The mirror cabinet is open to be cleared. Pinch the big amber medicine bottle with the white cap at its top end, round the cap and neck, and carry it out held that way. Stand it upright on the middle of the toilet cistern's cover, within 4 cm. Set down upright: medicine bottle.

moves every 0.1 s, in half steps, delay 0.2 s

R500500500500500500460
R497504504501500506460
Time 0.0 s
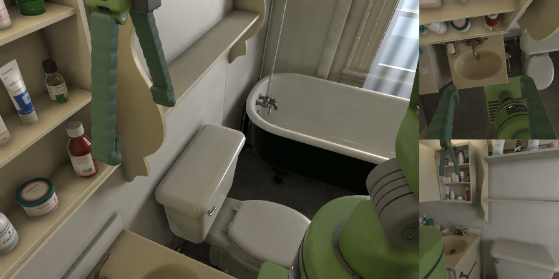C541 R477582347500600500540500592140e573508338

R492510509502498513460
R489516516504496523500
R482522521506496532500
R481524523507496536460
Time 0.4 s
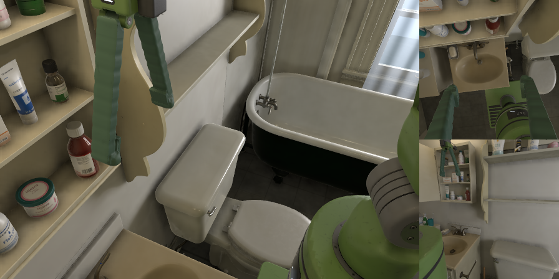C541 R475586349487599502538503593132e579507338

R479524524507496538460
R477524526507494538460
R477522524507494538460
R477522522507496536460
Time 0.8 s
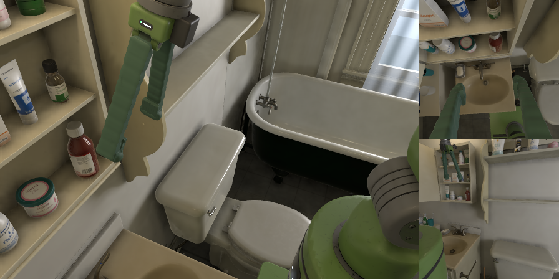C541 R470591354463593505533508594101e596506336

R477524522507496536460
R473524523507498536466
R473522525509498536500
R473520523513500537500
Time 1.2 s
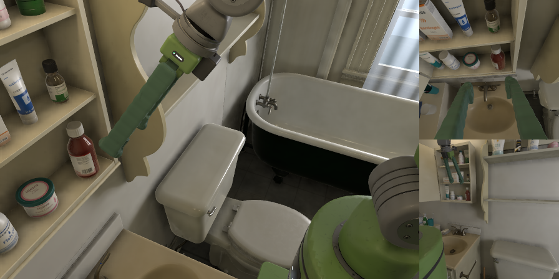C541 R465596359439579508527511595065e607506334

R473520523513502535500
R472518517512504531500
R474516519513508527500
R476516520516508523500
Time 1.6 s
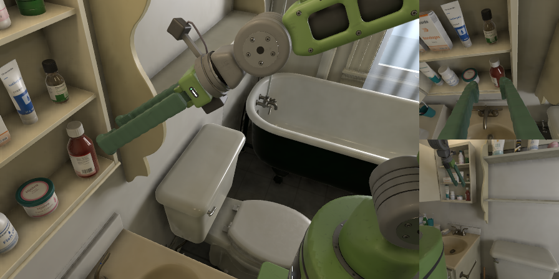C541 R459600364421560515526509596049e608506334

R476514518516510522500
R475512513515512519500
R480508510513510517500
R486504508510506512500
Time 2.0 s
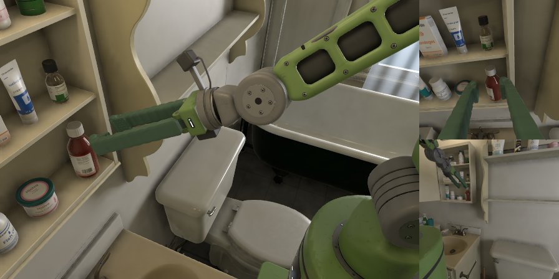C541 R454604367414544527532503595049e598506336

R495502503505504505500
hold
hold
hold
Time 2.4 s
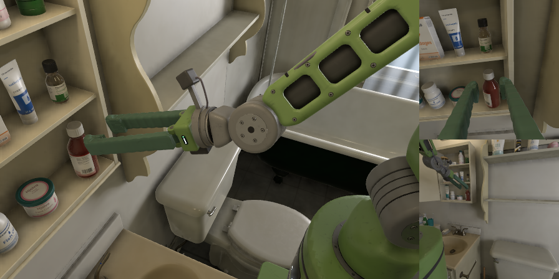C541 R452604368413538532535500594049e593506336

R484506507
R469512512
R456516518
R447514520
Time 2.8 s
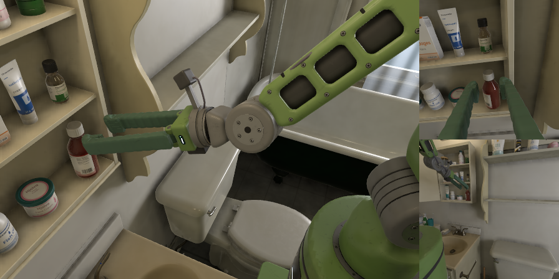C541 R448606370413538532535500594049e588506337

R445510522
R445506522
R456502516
R469500510502500502460
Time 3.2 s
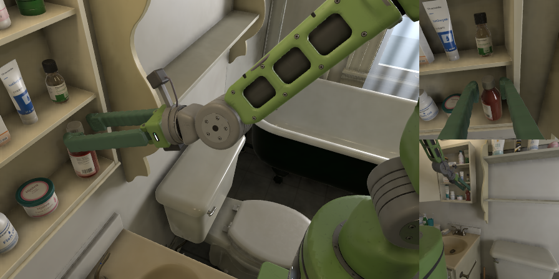C541 R435608375413538532535500594049e576508339

R485498505502500502460
R493500503500500500460
hold
R500500500500500500460
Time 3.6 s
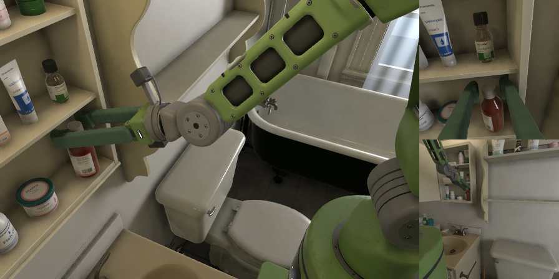C541 R432608376413538532535500594042e572509340

R500500500500500500462
hold
hold
hold
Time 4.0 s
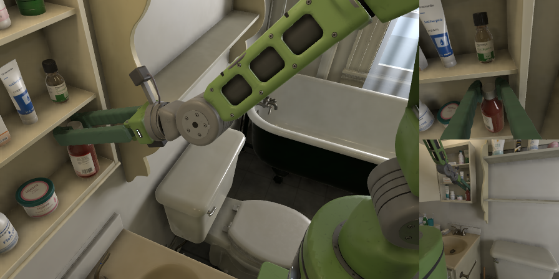C541 R432608376413538532535500594029e572509340

R502492498
R504484499
R502484498
hold
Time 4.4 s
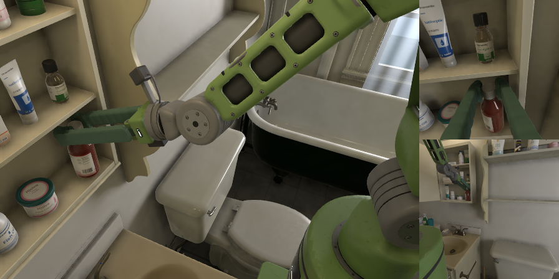C541 R433607376413538532535500594029e573508339

R500498500
hold
hold
hold
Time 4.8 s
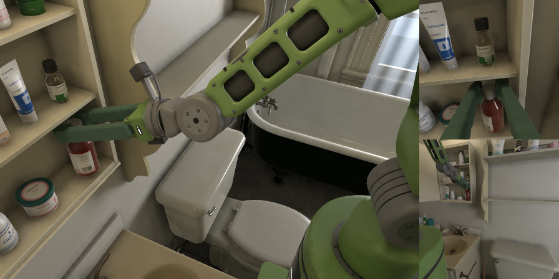C541 R433606376413538532535500594028e574508339

hold
R518498493
R539498487500498500500
R556496486500492500500
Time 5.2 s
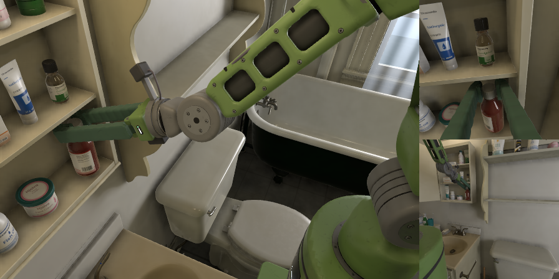C541 R434606376413538532535500594028e575508339

R561496490500488500500
R556498497500484500500
R550498504500480500500
R547500509500480498500
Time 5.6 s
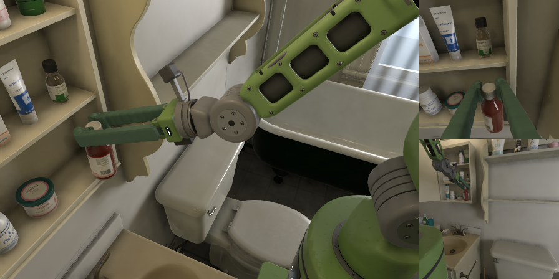C541 R446605373410537524526500596028e587506338

R548502515500480498500
R549504520502480500500
R554512527502480500500
R561524534500478498500
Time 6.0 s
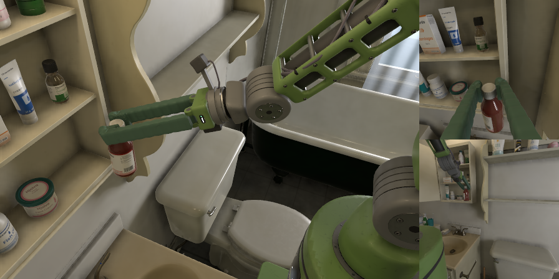C541 R457606376408537510511500599028e593506338

R568536540500474498500
R575546545500478498500
R578554548500484498500
R576558549502490500500
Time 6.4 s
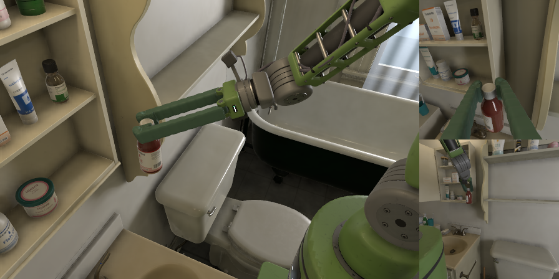C541 R473613385407537493493501600028e588506346

R567562556502496500500
R554566566
R543568574
R531568581502502498500
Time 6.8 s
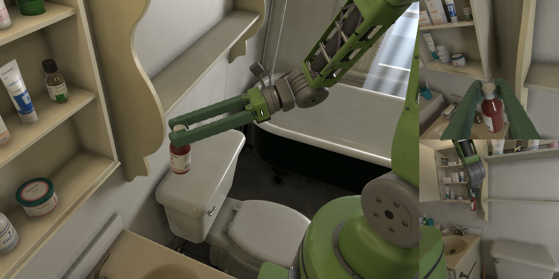C541 R489629400408537488488501599028e583511367

R520568585502504498500
R515566589500506498500
R513564588500508498500
R511562588
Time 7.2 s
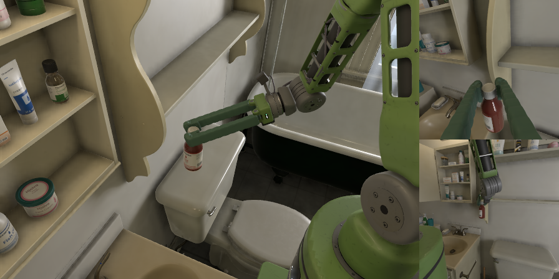C541 R494644419407537490489501599028e581522390

R509562589502506498500
R509564589502508498500
R509564587
R511562588500508498500
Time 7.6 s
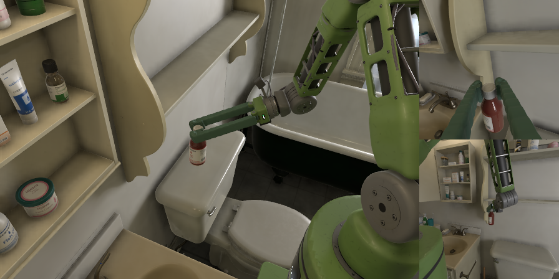C541 R496656436407537493492500600028e580536408

R509562589500508498500
R509562589502508498500
R509562589502508498500
R509562589500508498500
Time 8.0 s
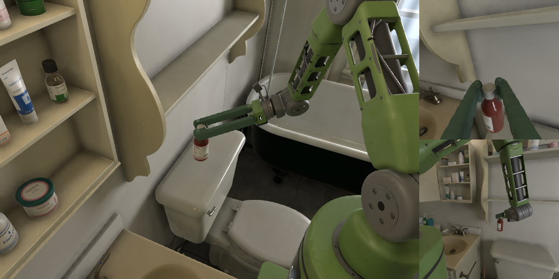C541 R498671456407537496496500600028e582552421

R509562589500508498500
R509564587502508500500
R508566585502508500500
R508570583502508498500
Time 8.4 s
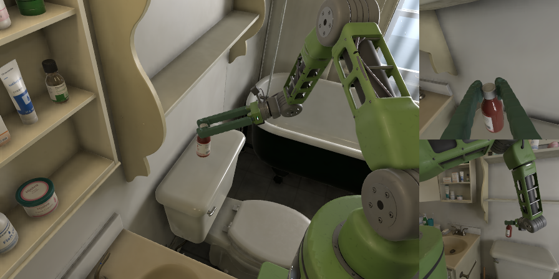C541 R500685475407537499499501600028e583569431

R509572581500508498500
R506570575500508500500
R506568564502508500500
R505562550502508498500
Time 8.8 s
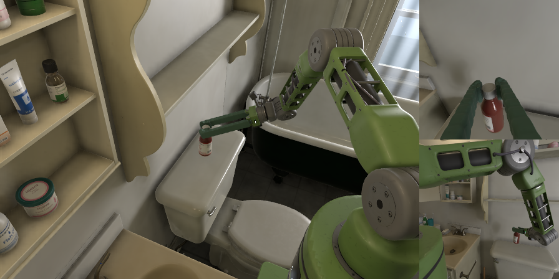C541 R502704495407537502503501600028e585591438

R501552535
R500538520
R500526510
R502512502
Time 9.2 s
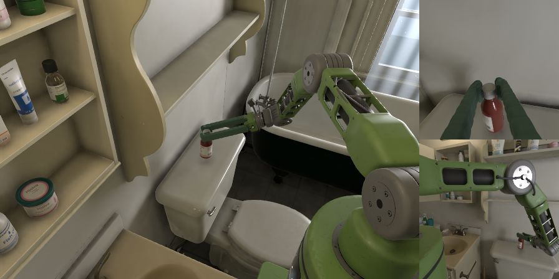C541 R503714501407537504505500600028e586606440

R500500500500502500500
hold
R500498500
hold
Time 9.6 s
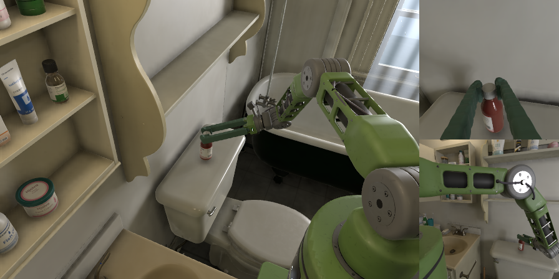C541 R503716501407538506506500600028e586607440

hold
hold
R500502500
R500506500
R500510500
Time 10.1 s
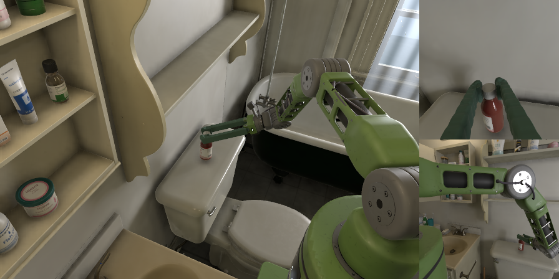C541 R503716501407538506506500600028e586607440

R500510500
R500510500
R500510500
R500510500
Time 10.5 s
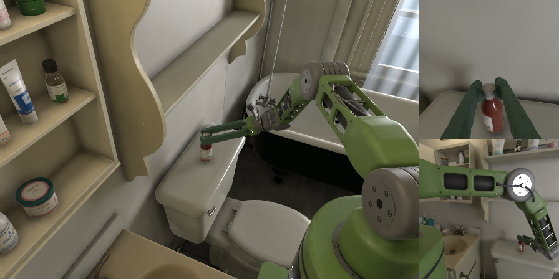C541 R503719501407537505506500600028e586610440

R502508500
R502510498
R500514500
R500500500
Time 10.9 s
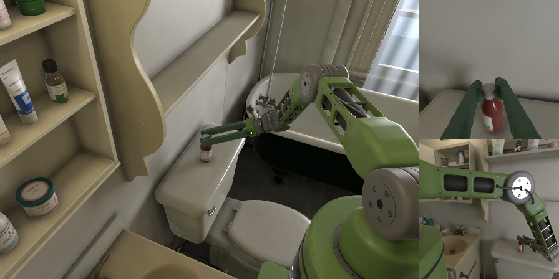C541 R503720501407537505506500600028e586612440

hold
hold
hold
hold
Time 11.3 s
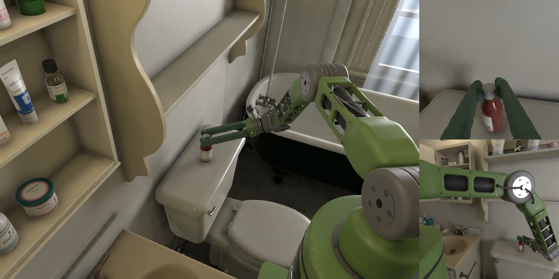C541 R503720501407537506506500600028e586611440

hold
R500500500500500500518
hold
hold
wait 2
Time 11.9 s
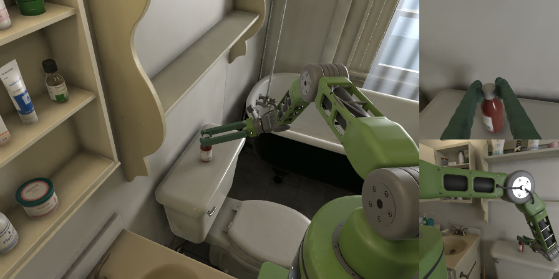C541 R503720501407537506506500600036e586611440

hold
R511498498500500500540
R529490498500500500540
R549478497500500500540
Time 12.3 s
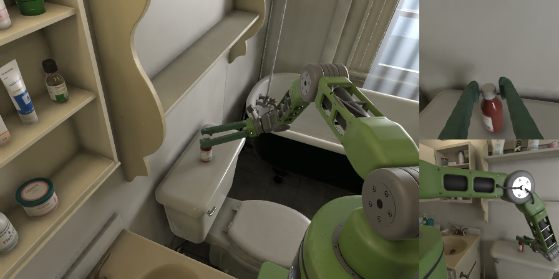C541 R503720501407538506506500600051e586611440

R572470496500500500540
R583468494500500500533
R578468495
R564474496
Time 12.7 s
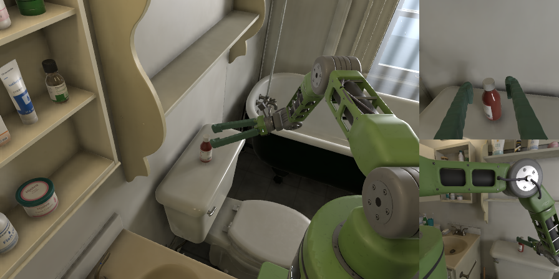C541 R518714500407537507507500600085e595603440

R545482497
R529488498
hold
R502500500
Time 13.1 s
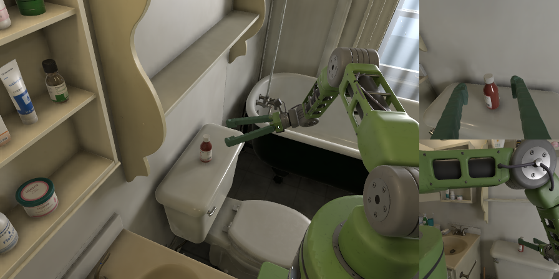C541 R529709500407537507507500600100e603599440

hold
hold
hold
hold
